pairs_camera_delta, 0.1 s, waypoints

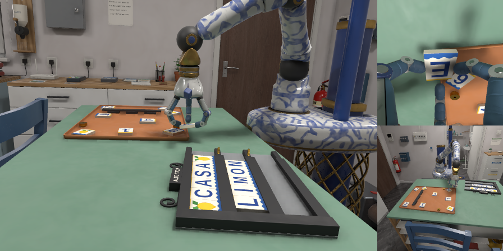R -2 -1 893, -2 96 29, -85 -17 49, 42, tips 0 -33 133, 26 17 134, -21 12 130. Base. Camera 259, 4 -97 -24

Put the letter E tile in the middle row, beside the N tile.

position x=+30 y=+14 z=-53 rotation rx=+1.5 ry=-29.9 rz=-3.1 grip=-14 thumb thumb_x=+0 thumb_y=+4 thumb_z=-2 index index_x=-5 index_y=-7 index_z=-3 middle middle_x=+0 middle_y=+0 middle_z=+0 | base forward=+0 left=+0 turn_left=+0.0
